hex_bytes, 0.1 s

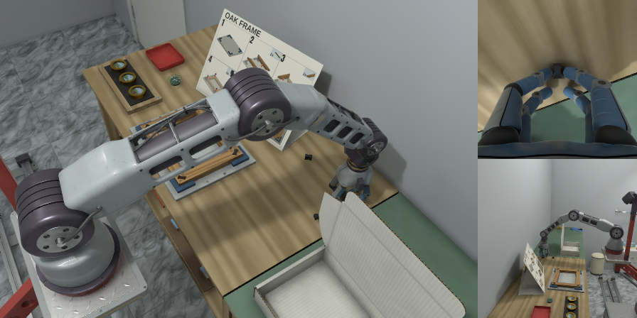R 318 1040 733, 0 100 0, 99 0 12, 17, tips 18 -15 147, 18 18 147, -18 18 147, -18 -17 147. Base. Camera 1884, 1 76 64, 100 -1 0

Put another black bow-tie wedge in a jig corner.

805801806800800800F208008208008007E38008007E880480081C800800800800
